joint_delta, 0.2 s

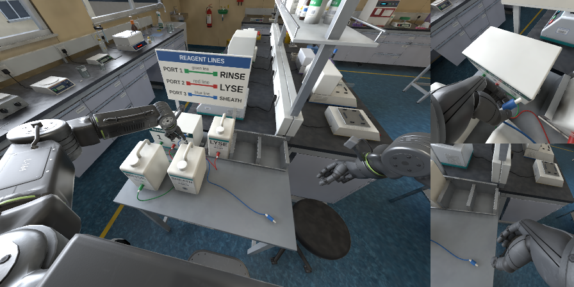R joints 98 82 -101 127 84 -71 82, 406 -272 273, -28 47 -84, 78 -39 -48, 28, tips 13 19 104, 20 60 106, 5 60 105, -9 34 56, -18 33 50. L joints 78 54 -93 92 65 -66 117, 576 272 176, 9 -50 -86, -42 -80 43, 10, tips 13 -26 104, 20 -49 106, 5 -48 105, -8 -36 47, -18 -35 42. Torso joints 869. Base. Camera 130 15 687, 65 13 -75, 20 -98 0

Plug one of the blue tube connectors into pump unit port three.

R500500500500500500500499t500500500i500501499m500500500l500500500 L476486502466515488563490t503486496i497513495m500503499r500500500l500500500
